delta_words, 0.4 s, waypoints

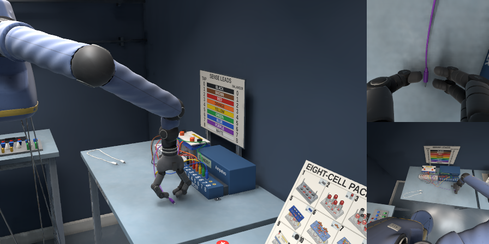R -63 670 1403, 1 100 -3, 90 1 43, 22, tips 0 -23 159, 15 22 160, -15 21 160. Base. Camera 690, -1 25 97, 100 2 0

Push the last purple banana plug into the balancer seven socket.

R left 1 down 19 tipaway 0i500501500m500500500 B500500500
